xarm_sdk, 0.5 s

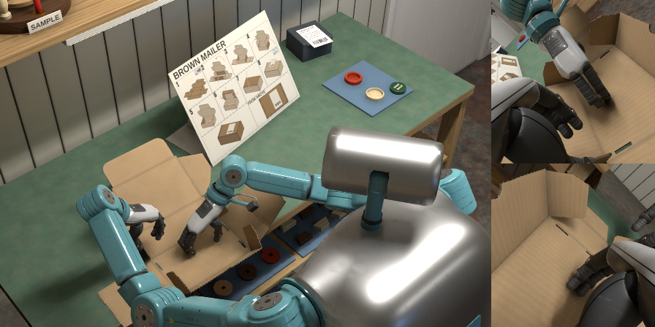R 545 72 797, 1 0 -100, 12 99 0, 57, tips 15 8 124, 20 79 125, 4 81 125. L 592 201 873, -1 0 -100, -7 100 0, 36, tips 15 -22 124, 21 -73 126, 4 -72 125. Base. Camera -410 734 2197, 55 -46 -69, -65 -76 -1
right.set_servo_cartesian([544.5, 72.1, 796.7, 179.7, 0.5, 173.1])
right.set_gripper_position(505)
right.move_thumb(15.4, 7.9, 123.9)
right.move_index(19.7, 79.0, 124.7)
right.move_middle(4.1, 80.9, 124.6)
left.set_servo_cartesian([592.4, 201.2, 872.5, 179.8, -0.5, -175.8])
left.set_gripper_position(317)
left.move_thumb(15.2, -21.6, 124.3)
left.move_index(21.4, -72.5, 125.8)
left.move_middle(4.1, -72.4, 125.4)
base.move(0.0, 0.0, 0.0)

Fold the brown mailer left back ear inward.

right.set_servo_cartesian([541.4, 70.1, 779.1, 180.9, 0.0, 173.4])
right.set_gripper_position(483)
right.move_thumb(15.7, 12.3, 124.5)
right.move_index(20.8, 82.1, 125.6)
right.move_middle(4.1, 81.0, 125.4)
left.set_servo_cartesian([593.3, 201.5, 833.4, 179.9, -0.4, -175.8])
left.set_gripper_position(319)
left.move_thumb(15.4, -21.4, 124.3)
left.move_index(21.4, -72.6, 125.8)
base.move(0.0, 0.1, 0.0)
